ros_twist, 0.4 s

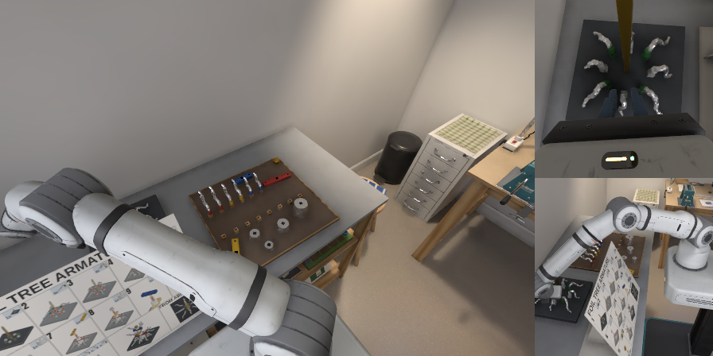R 644 278 67, 9 -52 -85, -99 -17 0, 25. Base. Camera -10 105 781, 57 -39 -72, -57 -82 0

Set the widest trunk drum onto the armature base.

twist: {linear: {x: 0.069, y: -0.026, z: 0.107}, angular: {x: 0.10, y: 0.10, z: -0.34}}
gripper: {position: 0.025}
cmd_vel: {linear: {x: 0.000, y: 0.000}, angular: {z: 0.000}}
